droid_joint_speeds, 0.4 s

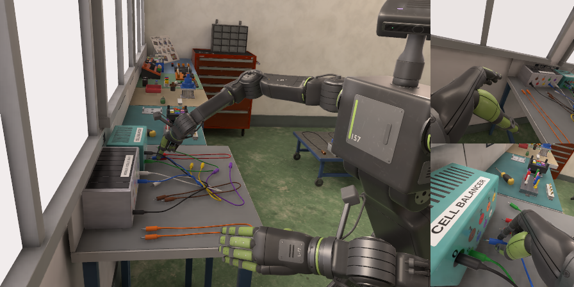R joints 85 64 -113 74 -133 68 -33, 524 -607 42, 43 -13 -89, -29 -96 0, 1, tips 13 35 125, 16 56 126, 7 45 63, -10 43 56, -22 42 51. L joints 31 50 -26 99 101 -43 14, 527 161 191, -2 -85 -53, -96 17 -23, 96, tips 15 12 123, 21 -106 124, 4 -106 125, -13 -107 122, -28 -104 102. Torso joints 456. Base. Camera 833 653 602, -37 -86 -36, -92 38 6

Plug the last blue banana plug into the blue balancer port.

[-0.01, -0.01, 0.00, -0.01, 0.00, -0.01, 0.00, 1.00, 0.001, -0.015, 0.007, -0.002, 0.016, 0.009, 0.000, 0.000, 0.000, 0.001, 0.002, -0.002, 0.000, 0.000, 0.000, 0.00, 0.00, 0.00, 0.00, 0.00, 0.00, 0.00, 0.00, 0.000, 0.000, 0.000, 0.000, 0.000, 0.000, 0.000, 0.000, 0.000, 0.000, 0.000, 0.000, 0.000, 0.000, 0.000, 0.000, 0.000, 0.000, 0.000]
